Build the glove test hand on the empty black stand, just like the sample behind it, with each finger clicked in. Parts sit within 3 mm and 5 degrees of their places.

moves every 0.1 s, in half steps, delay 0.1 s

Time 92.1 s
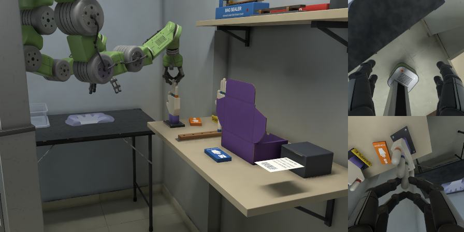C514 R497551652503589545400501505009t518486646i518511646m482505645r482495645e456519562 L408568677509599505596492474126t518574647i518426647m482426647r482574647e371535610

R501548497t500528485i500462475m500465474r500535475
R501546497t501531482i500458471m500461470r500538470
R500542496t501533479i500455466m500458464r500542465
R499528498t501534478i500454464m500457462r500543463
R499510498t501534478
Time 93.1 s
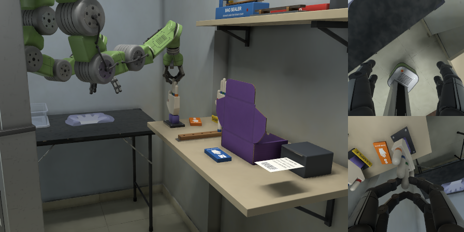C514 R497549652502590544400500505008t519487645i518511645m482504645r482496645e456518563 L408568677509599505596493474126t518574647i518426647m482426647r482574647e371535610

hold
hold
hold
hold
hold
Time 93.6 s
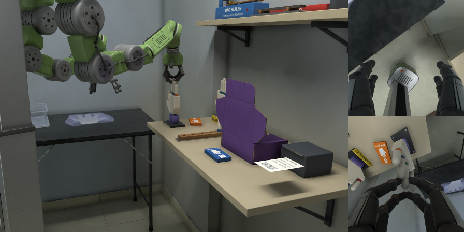C514 R497549652502590544400500505008t519487645i518511645m482504645r482496645e456518563 L408568677509599505596492474126t518574647i518426647m482426647r482574647e371535610

hold
R498504496500496500500t500519491i500472485m500474484r500525484
R499510498498494501500t499500500i500499500m500499500r500501500
R499508498t500499500i500501500m500501500r500499500
R501500497500498500500t500499500m500501500r500499500
Rt500499499i500501499m500501499r500499499
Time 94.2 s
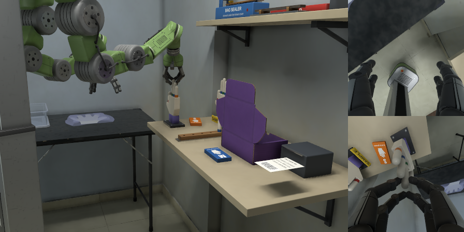C514 R497551652501590544400500502012t518484646i518513646m482506646r482494646e456518563 L408568677509599505596492474126t518574647i518426647m482426647r482574647e371535610

Rt500498499i500501499m500502499r500499499
Rt500490500i500509500m500513500r500487500
R499496498i500511500m500515501r500485501
R498478496t500494501i500508501
R501460493500504500500t500500501m500507501r500492501
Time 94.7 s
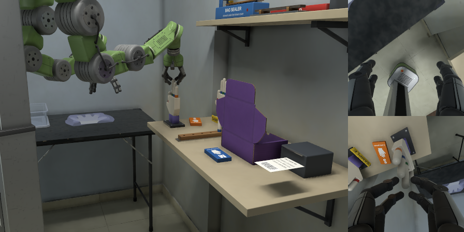C514 R497550652500590544400500501028t518476646i518520646m482516646r482484645e456518563 L408568677509599505596492474126t518574647i518426647m482426647r482574647e371535610

R512454483500512500500
R523460471500522500500m500502500
R541472456500530500500
R556488446500536500500m500501500
R568506438500538500500
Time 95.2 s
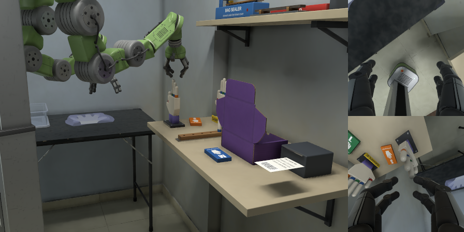C514 R502541646507590543401500517031t518476647i518524647m482523646r482477646e457514561 L408568677509599505596492474126t518574647i518426647m482426647r482574647e371535610

R571520436500536500500
R574530437502536499500
R574536437502538499500
R571542436500538500500
R569546437499538498500
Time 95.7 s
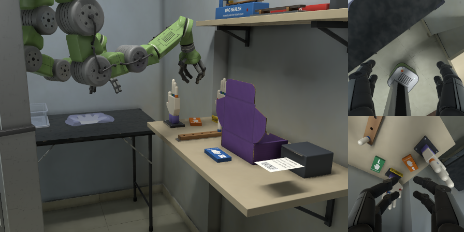C514 R523547629522590539414499550031t518476647i518524647m482523646r482477646e460519553 L408568677509599505596492474126t518574647i518426647m482426647r482574647e371535610

R568552438499538498500
R566554439499538498500
R562560440500538500500
R558562445500536500500
R550564451499536498500
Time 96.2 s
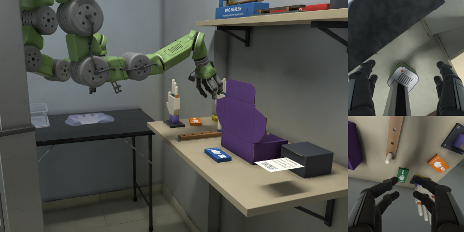C514 R542562612533590528437499578031t518476647i518524647m482523646r482477646e463525547 L408568677509599505596492474126t518574647i518426647m482426647r482574647e371535610

R541566460501536497500
R525562474501530497500
R513554485499520498500
R504546494499510498500
R499538498
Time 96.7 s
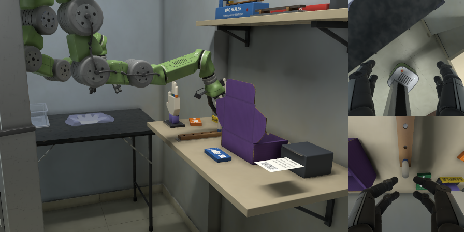C514 R552579603541590517462500592031t518476647i518524647m482523646r482477646e465530546 L408568677509599505596493474126t518574647i518426647m482426647r482574647e371535610

R497522499
R497506499
hold
hold
hold
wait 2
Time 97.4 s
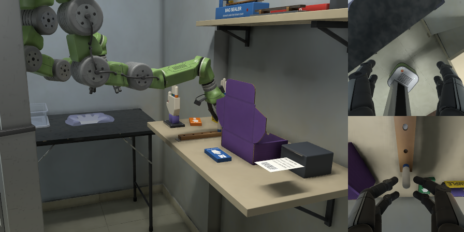C514 R552585603541590516463500593031t518476647i518524647m482523646r482477646e464532546 L408568677509599505596493474126t518574647i518426647m482426647r482574647e371535610

R497498499t500505500i500495500m500495500r500504500
R496498500
Rt500505500i500495500r500504500
Rt500505500i500495500m500495500r500504500
R499498498t500505500i500495500m500495500r500504500
Rt500505500i500495500r500504500
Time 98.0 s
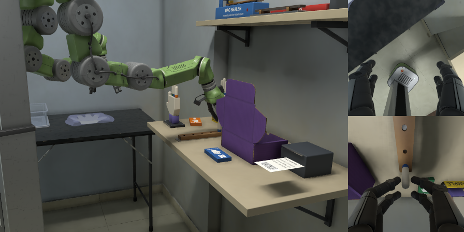C514 R552585603541590516463500593018t518483647i518518647m482518646r482482646e464533546 L408568677509599505596493474126t518574647i518426647m482426647r482574647e371535610

Rt500505500i500495500m500495500r500504500
Rt500501500i500499500m500495500r500504500
Rm500495500r500504500
Rt500499499i500500499m500495500r500504500
Rm500495500r500504500
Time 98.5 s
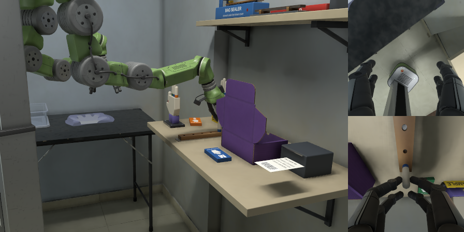C514 R552584603541590516463500593014t518486647i518516647m482511647r482487646e464532546 L408568677509599505596493474126t518574647i518426647m482426647r482574647e371535610

Rm500495500r500504500
Rm500495500r500504500
Rr500505500
Rr500505500
R499494498t500506498i500490497m500490495r500510496
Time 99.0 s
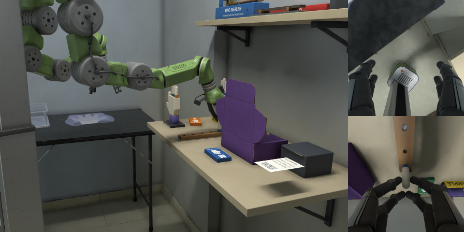C514 R552585603541590516463500593015t518485646i518516646m482506647r482492647e464532546 L408568677509599505596493474126t518574647i518426647m482426647r482574647e371535610

R499478498t500521490i500470485m500470481r500529482
R496460500500498500500t500533480i500456469m500456463r500542465
R485454505500488500500t500535477i500454464m500454458r500545460
R471454510500478500500m500454458
R454452511500470500500i500454464
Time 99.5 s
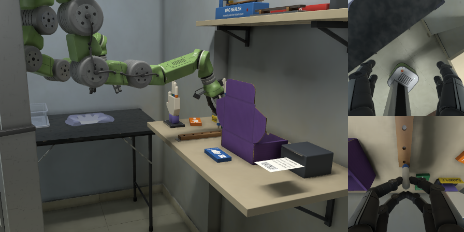C514 R550576604540589519457500590008t518488645i518513645m482503646r482495645e464530546 L408568677509599505596493474126t518574647i518426647m482426647r482574647e371535610

R440450514501466502500
R430452517501464502500
R425452519500464500500
R420454524500464500500
R418456527499464503500
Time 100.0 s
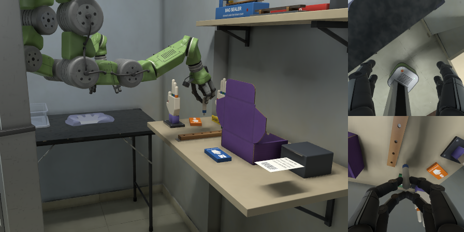C514 R532563609533589531431500572008t518488645i518513645m482503646r482494645e456529542 L408568677509599505596493474126t518574647i518426647m482426647r482574647e371535610

R417456532499464503500
R417454539501464502500e485496510
R419458544500464500500e489496514
R422458550500464500500e493486521
R424458555499464503500e500488531 Le501496502
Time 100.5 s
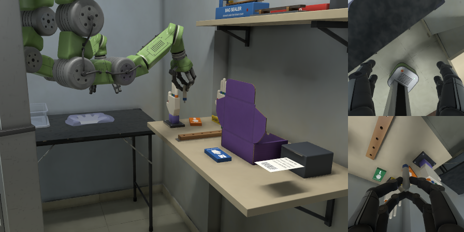C514 R510552620521589540411501545008t518488645i518513645m482503646r482494645e450528543 L408568677509599505596493474126t518574647i518426647m482426647r482574647e371535610

R429462559499464503500e504486536
R436466565501464502500e504478540
R442470568501464502500e506472544
R453478572500464500500e511472550
R465486573500464500500e516474555
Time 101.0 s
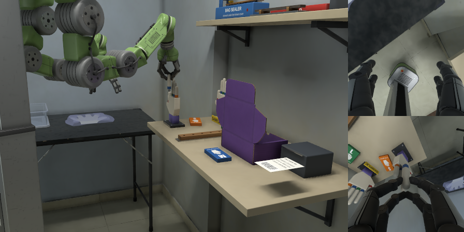C514 R492542639505590544401500513008t518488645i518513645m482503646r482494645e450522553 L408568677509599505596493474126t518574647i518426647m482426647r482574647e371534610

R481498570501466502500
R497508562503470501500
R506516544503478501500
R510520524502486499500
R508512507
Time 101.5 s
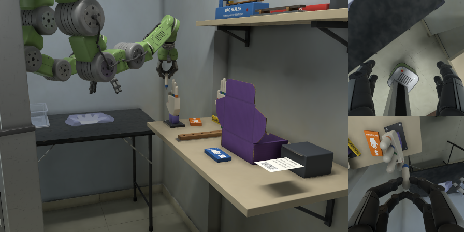C514 R488544656492590543401499485008t518488645i518513645m482503646r482494645e456516566 L408568677509599505596493474126t518574647i518426647m482426647r482574647e371534610

R504502498
hold
hold
hold
hold
hold
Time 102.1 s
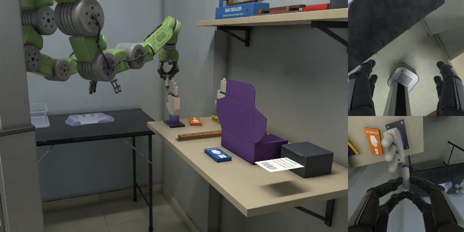C514 R489545656493590544401500484008t518488645i518513645m482503646r482494645e456516567 L408568677509599505596492474126t518574647i518426647m482426647r482574647e371534610

hold
hold
R517504498501500502500
R531510500500500504500
R529518499
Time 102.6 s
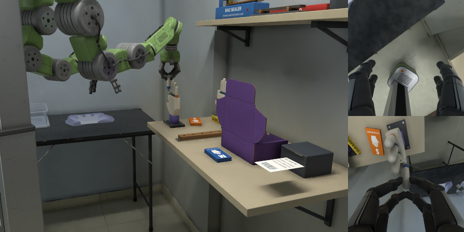C514 R492546657492590544401499484008t518488645i518513645m482503646r482494645e457516567 L408568677509599505596492474126t518574647i518426647m482426647r482574647e371534609

R517524498
R507526496
R501520497
R498510496
hold
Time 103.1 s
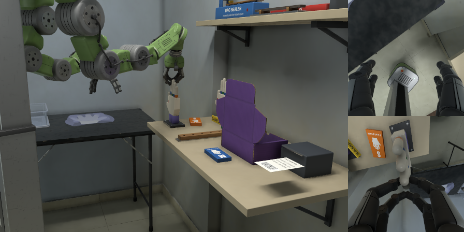C514 R495553657491590543401497484008t518488645i518513645m482503646r482494645e460518568 L408568677509599505596492474126t518574647i518426647m482426647r482574647e371534609

hold
hold
hold
R498508496
R498520496
R498524496
